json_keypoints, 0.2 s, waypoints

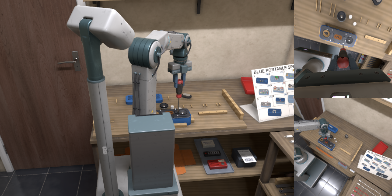R 354 -199 270, -2 0 -100, 34 -94 -1, 31. Base. Camera -734 58 820, 87 -7 -49, -10 -99 -2
{"arm": {"points": [356.5, -199.1, 389.7, 345.5, -175.1, 269.9, 362.7, -223.0, 269.5]}, "base": [0.0, 0.0, 0.000]}

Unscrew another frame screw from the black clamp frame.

{"arm": {"points": [357.1, -198.6, 383.0, 351.4, -189.2, 263.0, 358.2, -208.0, 262.9]}}
